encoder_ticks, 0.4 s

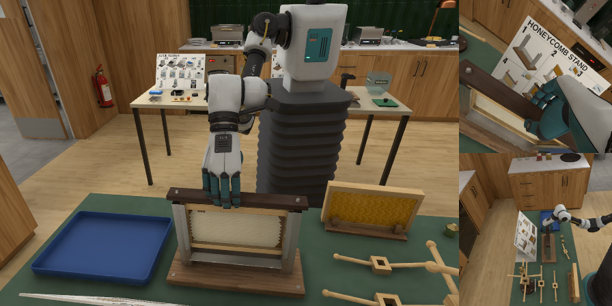R joints 35 20 93 17 -91 11, 579 -353 239, 1 7 -100, 98 -17 0, 26, tips 16 25 124, 21 67 126, 4 67 125, -13 66 122, -27 62 109. Torso joints 414. Base. Camera 1013 -397 599, -86 7 -50, 9 100 -2
2447,2273,3111,2238,1015,2177,26,16,25,124,21,67,126,4,67,125,-13,66,122,-27,62,109,414,0,0,2048

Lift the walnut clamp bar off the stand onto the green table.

2460,2274,3117,2239,997,2179,12,18,53,114,20,49,121,4,59,123,-12,62,121,-27,62,109,414,0,0,2048
